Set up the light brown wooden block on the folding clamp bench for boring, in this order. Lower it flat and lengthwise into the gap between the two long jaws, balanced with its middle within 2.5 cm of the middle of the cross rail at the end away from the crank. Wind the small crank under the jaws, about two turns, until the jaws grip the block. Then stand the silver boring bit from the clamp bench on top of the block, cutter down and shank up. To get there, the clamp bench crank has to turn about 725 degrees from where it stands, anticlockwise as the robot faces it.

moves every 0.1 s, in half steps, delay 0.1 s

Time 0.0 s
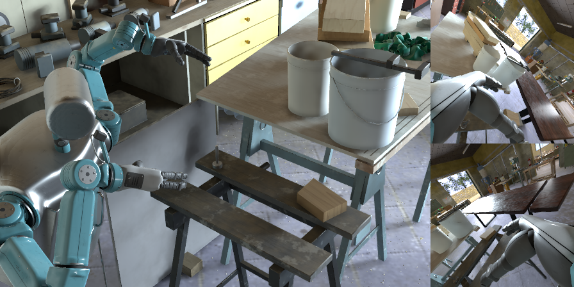C531 R462696543527543586592515464096t515488623i521606624m504606625e412728466 L479676656567525430436472428096t515512623i521394624m504394625e383700707

hold
R502506499 L502506501e508508502
R504520499e500512492 L504518499e517526505
R504536499e502524486 L507534498e526548503
R504548499501500502500e505536483 L506548495501500502500e529562502
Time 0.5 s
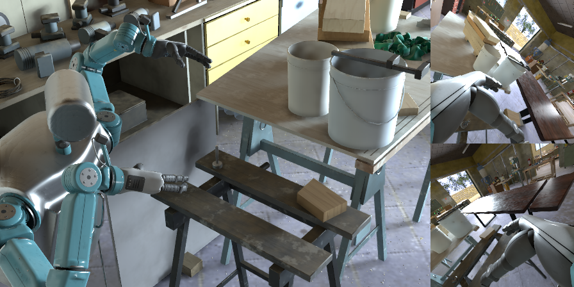C531 R462699543527543586592515464096t515488623i521606624m504606625e412730465 L479679656568525431436472428096t515512623i521394624m504394625e384702708

R502556499e506542485 L503554497e525570501
R501550498e510542486 L500550500e519568499
R500544500e514538489 L500546500e518564497
R500542500e515536490 L500542500e518562497
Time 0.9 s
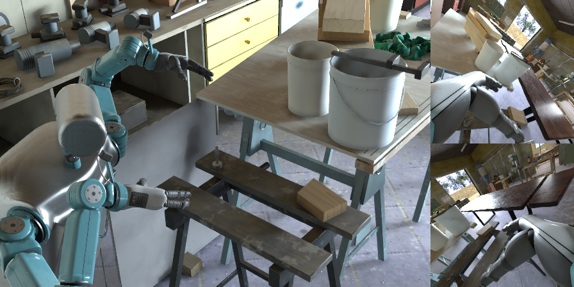C531 R463711543527543586592516464096t515488623i521606624m504606625e413738462 L480690656567526431437472428096t515512623i521394624m504394625e390716708

R498542499e517536490 L500542500e518562497
R498540501e517534490 L498540501e520564495
R495534503e521528492 L495536503e522562496
R495522503499500498500e520520495 L493524502499500498500e522550496
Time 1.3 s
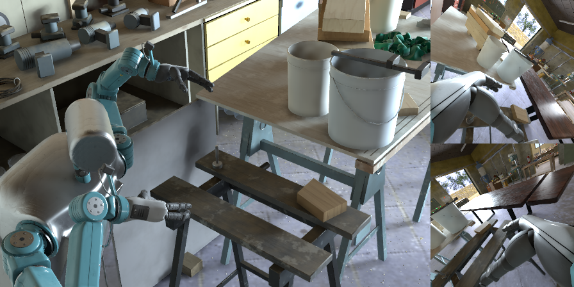C531 R462719543527543586592516464096t515488623i521606624m504606625e416746460 L480699656567526431437472428096t515512623i521394624m504394625e394729707

R495506503e511506497 L493508502e516530501
hold
hold
hold
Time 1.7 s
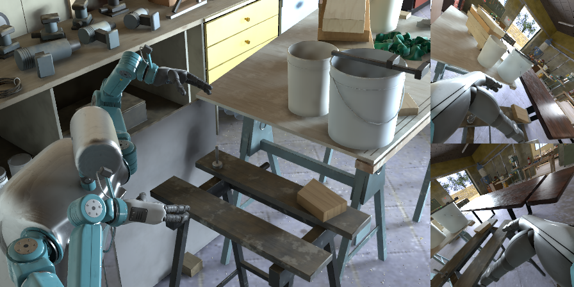C531 R461721543527543586592515463096t515488623i521606624m504606625e419748459 L478700657568524431436472428096t515512623i521394624m504394625e397736707

hold
hold
L502500499498502499500
L505498491491506502500
L509496482480512505500
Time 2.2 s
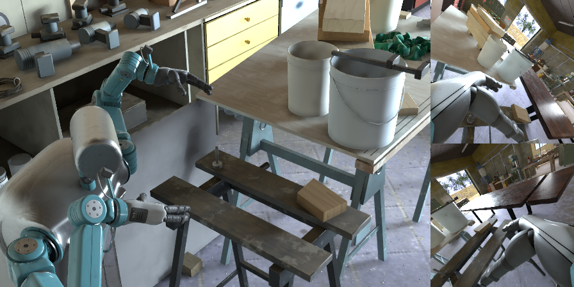C531 R462721543527543586592515463096t515488623i521606624m504606625e419748459 L479700656567524430436472429096t515512623i521394624m504394625e397736707

L517492472465518506500e523504507
L522484461450526508500e531508509
L524472453433532514500e545512511
L527462450419538520500e557514511
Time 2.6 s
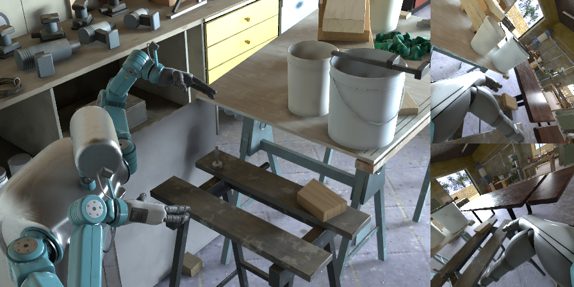C531 R462721543527543586592515463096t515488623i521606624m504606625e419748459 L481697650557508418429454446096t515512623i521394624m504394625e402737709

L533450451406542529500e568516511
L541438460395544538500
L554430472385546550500
L577430487379546565500
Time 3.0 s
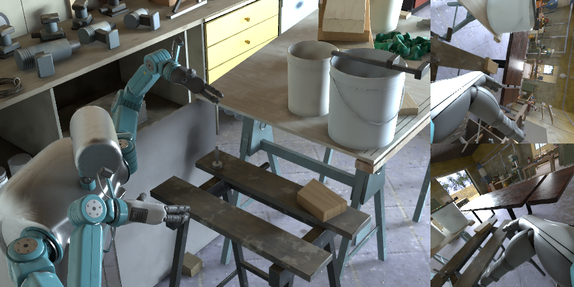C531 R462721543527543586592515463096t515488623i521606624m504606625e419748459 L487685640534459415436424510096t515512623i521394624m504394625e416740711

L604436501375546578500e601512490
L633454510374544590500e605512483
L662484508374542603500e603506474
L685518502378538612500
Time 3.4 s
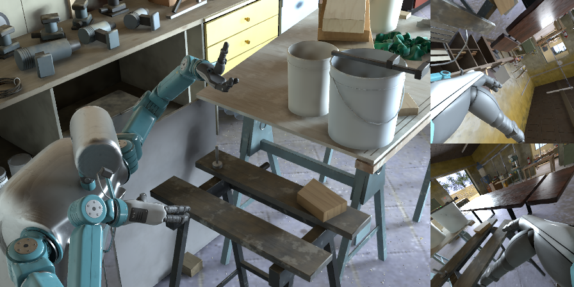C531 R462721543527543586592515463096t515488623i521606624m504606625e419748459 L509670641548422461492451587096t515512623i521394624m504394625e437742709

L697554489382532620500
L693586473385526623500
L674606455389518622500
L648622441398510620500e583472437
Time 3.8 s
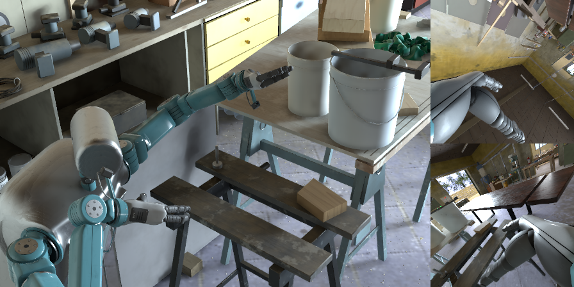C531 R462721543527543586592515463096t515488623i521606624m504606625e419748459 L551682640595470496518545588096t515512623i521394624m504394625e458741700

L620630433406500614500e571468435
L587622430412488608500e561462433
L558614430419480599500e556460429
L532604432429472592500e548462429
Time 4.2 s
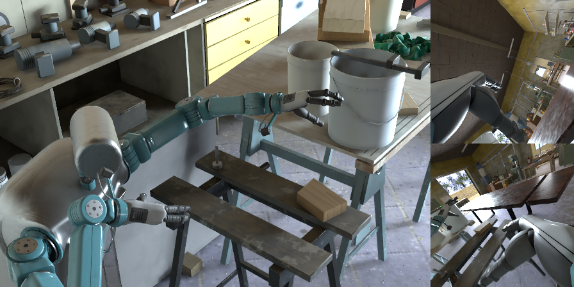C531 R462721543527543586592515463096t515488623i521606624m504606625e419748459 L577711627587547488460584537096t515512623i521394624m504394625e474735686

L511592441440464583500e539458430
L492576448451460573500e530458434
L481564457461458563500e522458440
L475552465470458554500e516462446
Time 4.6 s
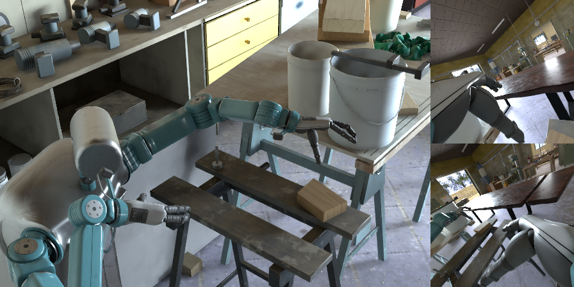C531 R462721543527543586592515463096t515488623i521606624m504606625e419748459 L579732613551582474414549488096t515512623i521394624m504394625e483726672

Re500500500 L472540475477458543500e510466451
L472530481484464535500e506470458
L475520486488470528500e506480464
L478512489492476521500e504486472
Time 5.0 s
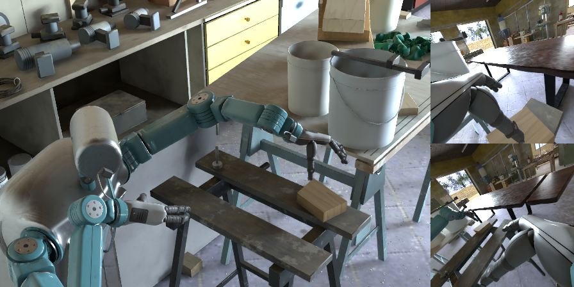C531 R462721543527543586592515463096t515488623i521606624m504606625e419748459 L573742607530590469412514455096t515512623i521394624m504394625e485719661

L485510494496484513500e502486480
L492502498498492506500e498490491
L498500501499498502500
hold
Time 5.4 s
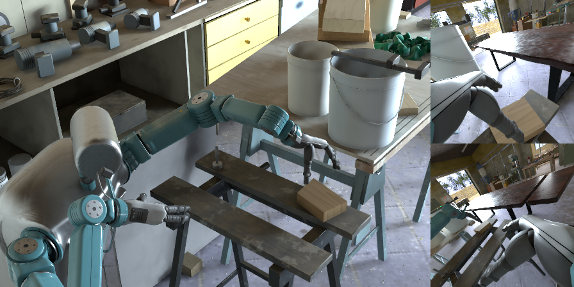C531 R462721543527543586592515463096t515488623i521606624m504606625e419748459 L569744605524592469417503444096t515512623i521394624m504394625e485716657

hold
L500498500
hold
L500506500
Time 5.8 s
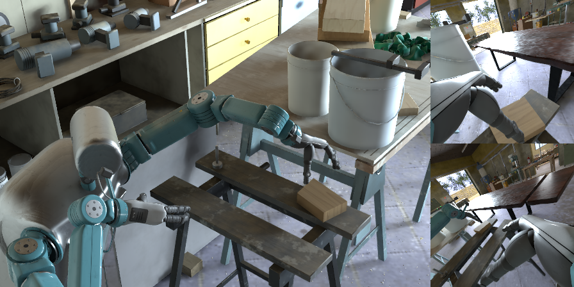C531 R462721543527543586592515463096t515488623i521606624m504606625e419748459 L569744606524592469417503444096t515512623i521394624m504394625e485717657

L498514499
L500528500
L500542500
L498552499
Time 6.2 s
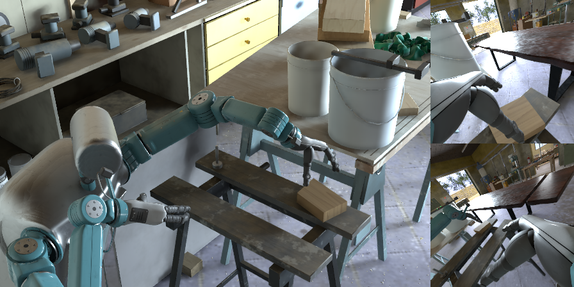C531 R462721543527543586592515463096t515488623i521606624m504606625e419748459 L569747605524592469417503444096t515512623i521394624m504394625e486718658

L498556499502500501500
L498552499
L500546500
L500534500
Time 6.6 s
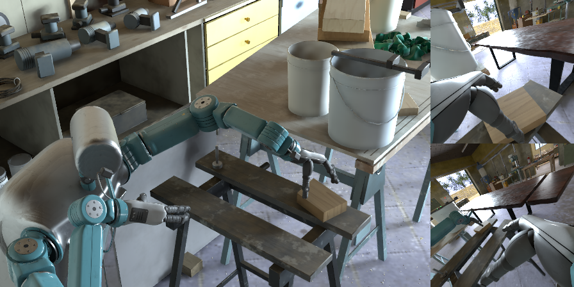C531 R462721543527543586592515463096t515488623i521606624m504606625e419748459 L569758605524592470417503444096t515512623i521394624m504394625e487723660

L500524500e499500502
Le500500500
hold
hold
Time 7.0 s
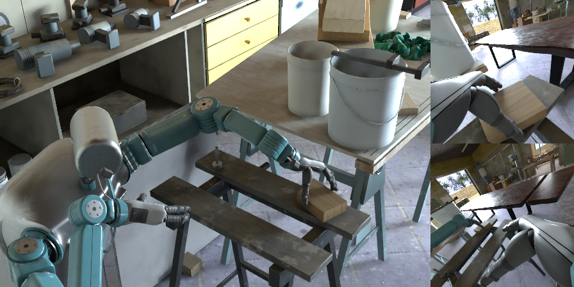C531 R462721543527543586592515463096t515488623i521606624m504606625e419748459 L569763605524592470417503444096t515512623i521394624m504394625e487724661

L500502500t500499500i500501500m500502500
Lt500493501i500507501m500507500
Lt500489501i500512501m500512500
Lt500485501i500514501m500512500
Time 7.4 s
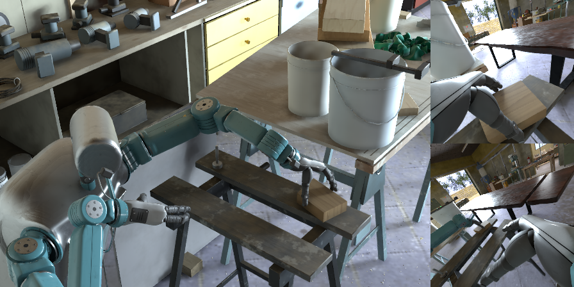C531 R462721543527543586592515463096t515488623i521606624m504606625e419748459 L569763605524592470417503444096t515510624i521397625m504396625e487724661

Lt500490500i500505500m500512500
L500500500t500488502i500505501m500502500
Lt500476502i499515502m500506500
Lt501462499i499524501m500511500
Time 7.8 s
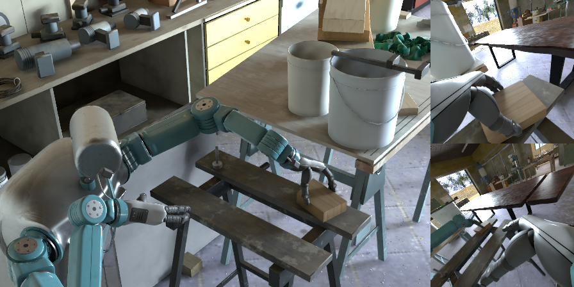C531 R462721543527543586592515463096t515488623i521606624m504606625e419748459 L569763605524592470417503444086t516504624i521403625m504403625e487724661

Lt501462499i499524501m500512500
Lt501462498i499525501m500513500
hold
Lt502463498
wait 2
L502494501
L501484498
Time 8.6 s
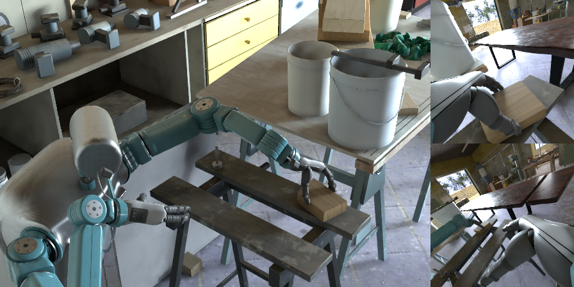C531 R462721543527543586592515463096t515488623i521606624m504606625e419748459 L569763605524592470417503444084t515502625i521403625m504402625e487724661

L496472491499498502500
L494466479500494500500i499518500m502518499
L487472461500488500500
L480484442500484500500e507476446
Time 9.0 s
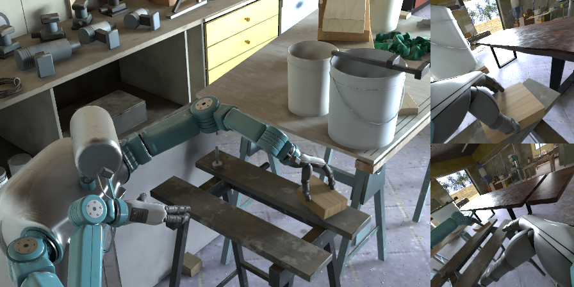C531 R462721543527543586592515463096t515488623i521606624m504606625e419748459 L568758603525592470419503441080t515500625i521409626m503401626e487722658

L472494423500480500500
L471496414500476500500
L472498419500478500500
L476502433500482500500
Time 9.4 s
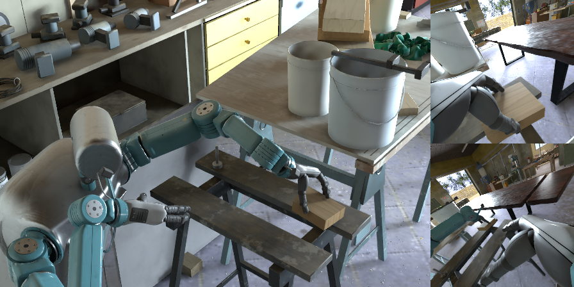C531 R462721543527543586592515463096t515488623i521606624m504606625e419748459 L562757587529592474429502430080t515500625i521409626m503401626e489719644

L484508454501486498500
L489514472501492498500
L495520488e501504488
L499520498e500502500
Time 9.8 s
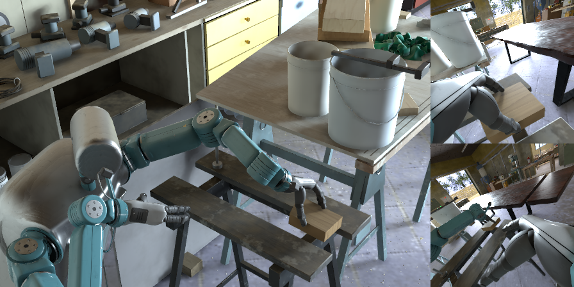C531 R462721543527543586592515463096t515488623i521606624m504606625e419748459 L559759578532592477435503424080t515500625i521409626m503401626e490719633

hold
hold
L500498500
hold
hold
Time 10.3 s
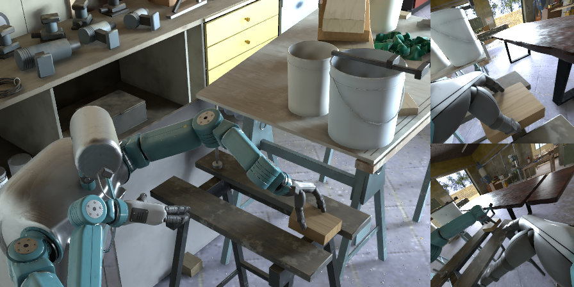C531 R462721543527543586592515463096t515488623i521606624m504606625e419748459 L559761578531592477435503424080t515500625i521409626m503401626e490720632

hold
L498502499
L497506497
L497510497
L499510498
L500510500
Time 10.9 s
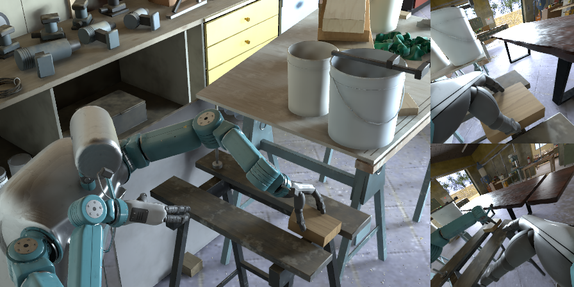C531 R462721543527543586592515463096t515488623i521606624m504606625e419748459 L559763577531592477435503424080t515500625i521409626m503401626e490720632

L499510502
L499510502
L500510500
L498510499t500465498
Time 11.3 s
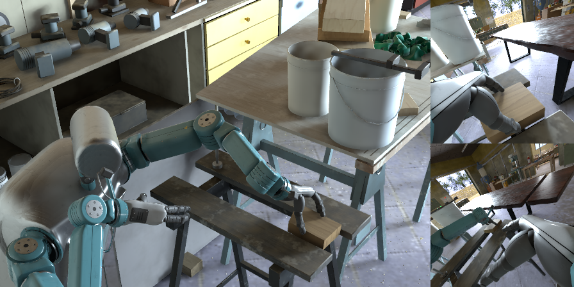C531 R462721543527543586592515463096t515488623i521606624m504606625e419748459 L559765577531592477435503424080t515500625i521409626m503401626e490721632

L498510499
L500508500
L500508500
L499510502
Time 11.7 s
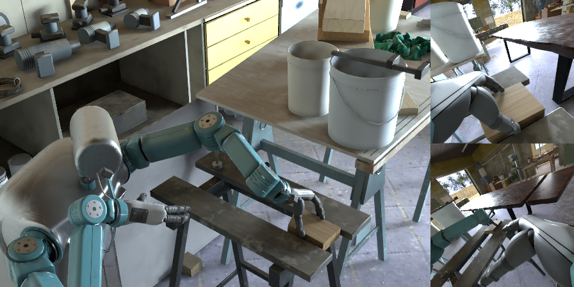C531 R462721543527543586592515463096t515488623i521606624m504606625e419748459 L559768577531592477435503424080t514500625i521409626m503401626e491723632

L499510502
L500514500499500502500
L500498500499500502500
Lt503465498
